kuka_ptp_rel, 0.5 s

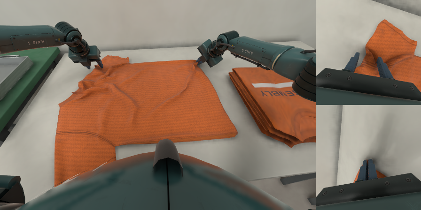R joints 86 24 -98 49 -91 41 -108, 742 -184 820, 60 22 -77, -52 -63 -58, 4. L joints 102 44 -119 72 -94 52 43, 651 345 833, 46 7 -88, 17 -98 1, 52. Torso joints 277. Base. Head 3 50. Camera 106 4 1201, 64 3 -77, 5 -100 0

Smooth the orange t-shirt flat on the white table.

R: GRIP(0.9)
L: PTP_REL {A1 -1.50, A2 -0.14, A3 -0.09, A4 -0.49, A5 -0.44, A6 -1.45, A7 -0.27}
L: GRIP(48.7)
